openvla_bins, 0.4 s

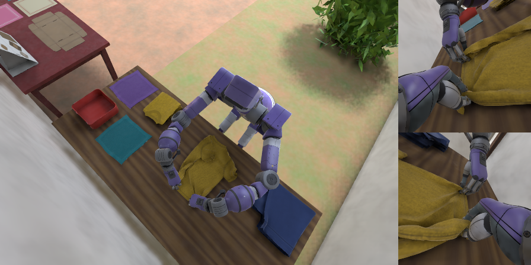R -133 284 1169, -5 46 89, 44 81 -39, 1, tips 15 48 123, 23 63 125, 3 65 125, -13 58 122. L -12 387 1126, -7 45 89, 94 33 -10, 0, tips 17 -44 124, 23 -60 125, 5 -56 126, -12 -52 121. Base. Camera 1196, 6 -44 -89

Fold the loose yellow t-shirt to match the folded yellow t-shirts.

127 127 128 128 128 128 0 128 128 128 128 128 128 128 128 128 128 128 128 128 128 128 128 128 128 0 128 128 128 128 128 128 128 128 128 128 128 128 128 128 128
